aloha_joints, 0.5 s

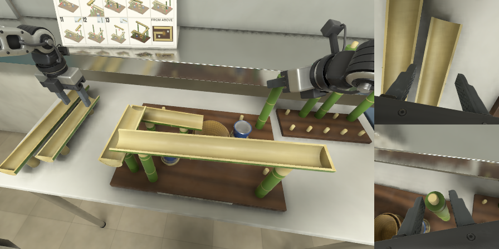R joints 99 58 -110 115 -126 41 51, 532 -179 205, 65 30 -70, 42 -91 0, 40. L joints 96 55 -124 68 -74 65 8, 500 433 84, 0 0 -100, -1 -100 0, 64. Torso joints 446. Base. Head 8 52. Camera 115 10 512, 62 8 -78, 14 -99 0
[1.683, 0.952, -2.164, 1.186, -1.299, 1.135, 0.145, 0.58, 1.721, 1.004, -1.924, 1.999, -2.207, 0.710, 0.898, 0.36, 0.446, 0.000, 0.000, 0.000, 0.136, 0.899]

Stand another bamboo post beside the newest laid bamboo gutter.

[1.684, 0.953, -2.165, 1.188, -1.300, 1.135, 0.146, 0.58, 1.752, 1.049, -1.917, 2.052, -2.177, 0.737, 0.876, 0.36, 0.446, 0.000, 0.000, 0.000, 0.134, 0.898]
